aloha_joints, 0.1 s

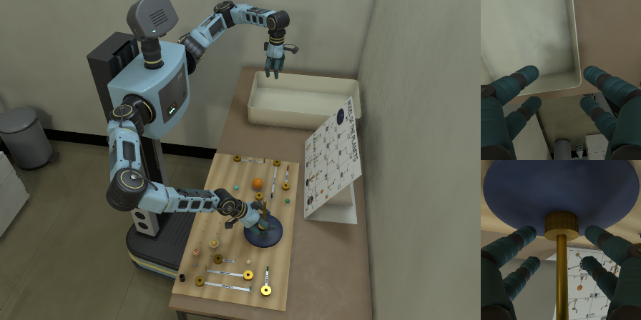R joints 94 64 -123 106 66 -20 -68, 547 -226 54, 55 38 -74, -57 82 0, 46, tips 19 -31 131, 19 31 131, -19 31 131, -19 -31 131. L joints 144 82 -126 115 104 -103 122, 387 371 272, 0 0 -100, 0 -100 0, 43, tips 19 30 131, 19 -29 131, -19 -29 131, -19 29 131. Torso joints 669. Base. Camera 738 -1008 1175, -24 66 -71, 94 34 0
[2.511, 1.425, -2.198, 1.999, 1.812, -1.798, 2.131, 0.38, 0.019, 0.030, 0.131, 0.019, -0.029, 0.131, -0.019, -0.029, 0.131, -0.019, 0.029, 0.131, 1.632, 1.114, -2.149, 1.845, 1.152, -0.344, -1.184, 0.42, 0.019, -0.031, 0.131, 0.019, 0.031, 0.131, -0.019, 0.031, 0.131, -0.019, -0.031, 0.131, 0.669, 0.000, 0.000, 0.000]

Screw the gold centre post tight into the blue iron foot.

[2.511, 1.426, -2.197, 2.000, 1.812, -1.799, 2.132, 0.38, 0.019, 0.030, 0.131, 0.019, -0.029, 0.132, -0.019, -0.029, 0.132, -0.019, 0.029, 0.132, 1.617, 1.100, -2.143, 1.830, 1.135, -0.338, -1.167, 0.42, 0.019, -0.031, 0.131, 0.019, 0.032, 0.131, -0.019, 0.031, 0.131, -0.019, -0.031, 0.131, 0.669, 0.000, 0.000, 0.000]
